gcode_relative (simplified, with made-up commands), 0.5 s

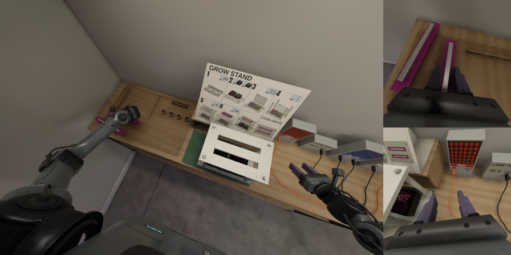R 437 -428 205, 66 24 -71, 34 -94 0, 50. L 420 588 46, -1 71 -71, 100 1 0, 30. Base. Head 20 69. Camera 213 19 854, 34 12 -93, 34 -94 0

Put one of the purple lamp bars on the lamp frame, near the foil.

T2 G91 G1 X0.0 Y0.0 Z-0.4 A0.0 B0.0 C0.0 S0.0
